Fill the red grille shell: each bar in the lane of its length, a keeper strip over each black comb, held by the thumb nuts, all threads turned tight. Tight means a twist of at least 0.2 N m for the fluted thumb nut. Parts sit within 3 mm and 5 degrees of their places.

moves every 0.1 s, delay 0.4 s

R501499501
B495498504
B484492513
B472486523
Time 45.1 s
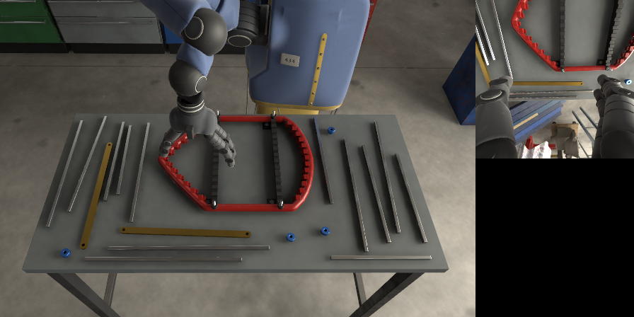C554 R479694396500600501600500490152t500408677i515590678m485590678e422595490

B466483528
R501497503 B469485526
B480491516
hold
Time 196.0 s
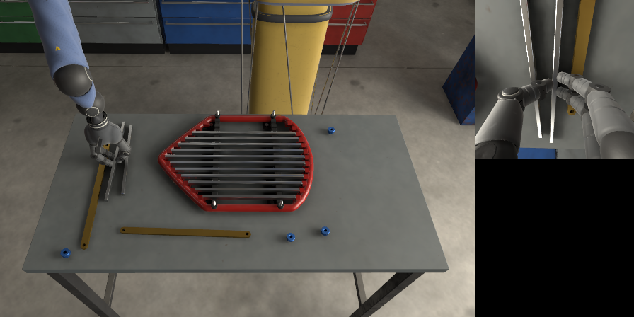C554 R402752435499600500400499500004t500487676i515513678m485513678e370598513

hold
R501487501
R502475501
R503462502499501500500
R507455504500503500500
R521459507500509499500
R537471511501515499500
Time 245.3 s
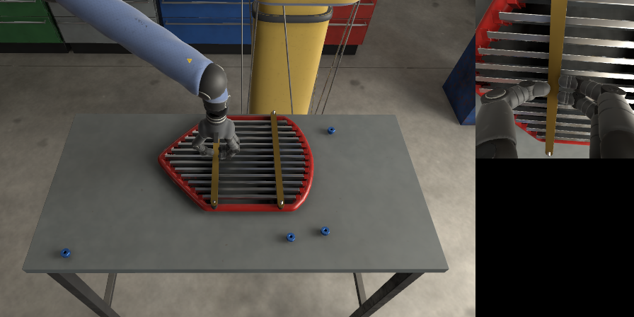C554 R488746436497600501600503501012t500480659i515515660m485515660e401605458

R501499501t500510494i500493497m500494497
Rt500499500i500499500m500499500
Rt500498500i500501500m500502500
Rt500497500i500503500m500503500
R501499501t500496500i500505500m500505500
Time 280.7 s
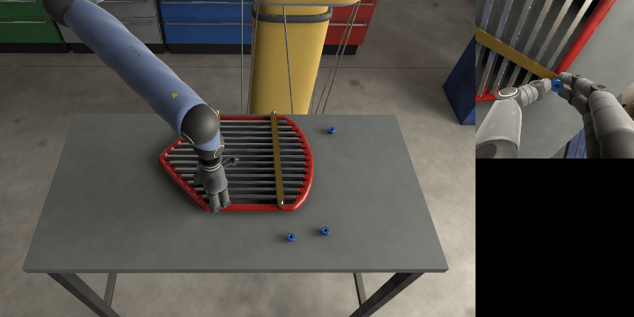C554 R488741390500600500540500408010t500483675i515516677m485516678e409618453

R501498501500523500500
R501497501500507500500
hold
hold
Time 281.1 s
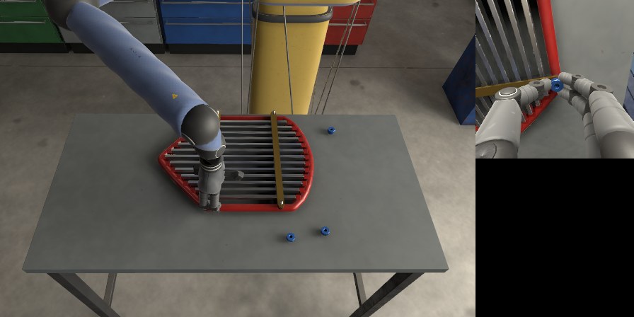C554 R488741390500600500470500405010t500483675i515516677m485516678e409622454

Rt500511496i500492497m500491497
Rt500502500i500499500m500498500
R501496501500498500500t500499500i500501500m500501500
R501497501500496500500t500498500i500502500m500502500
R500498501500489500500t500497499i500503499m500503499
R500498502500481500500t500497499m500503499
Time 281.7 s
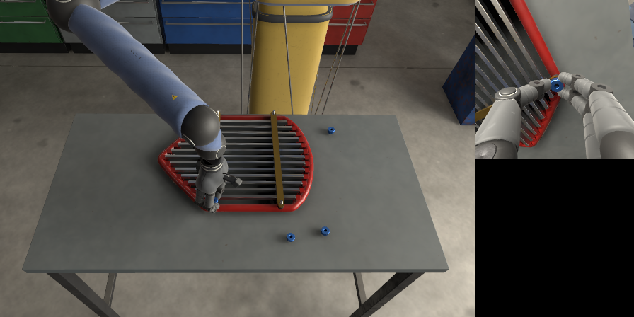C554 R488741390500600500451500413010t500483675i515516677m485516678e409623455

R500498502500468500500i500503500m500503500e499492498
R500498501500457500500t500499500
R500498500500451501500
R500499501500451501500m500501500
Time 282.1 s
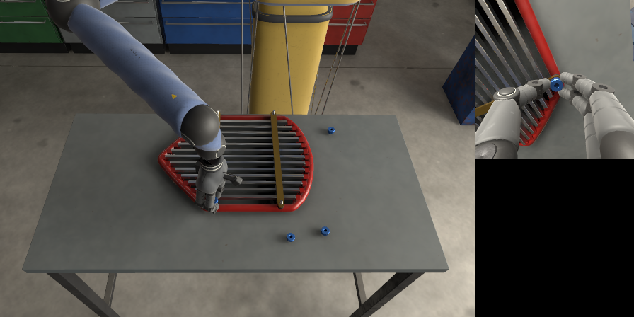C554 R488740390500600500458500409016t500480676i515519678m485519678e409623455

R500499501500451500500t500499500e500491497
R500498500500451500500t500498501m500501500
R500498500500450500500i500501500
R500498500500450500500e502492496
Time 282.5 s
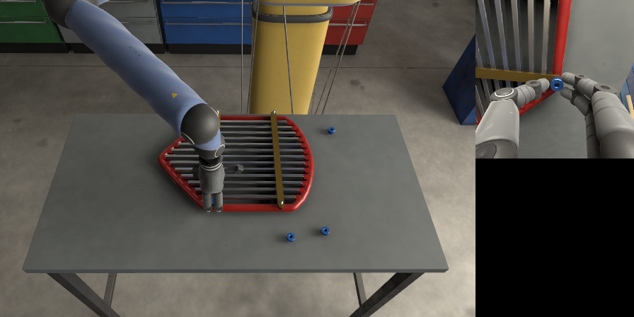C554 R488740390500600500513500401021t500478675i515522677m485521678e409619453

R500498500500451500500
R500498499500451500500e502489495
R501499500500451500500
R501498499500451501500
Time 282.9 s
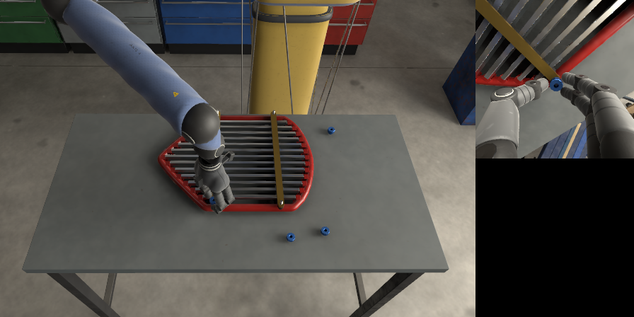C554 R487740390500600500576500435023t500476676i515522678m485522678e409616452

R501498500500450501500e503490495
R502498500500450500500
R502498500500451500500
R502499501500451500500e504489494
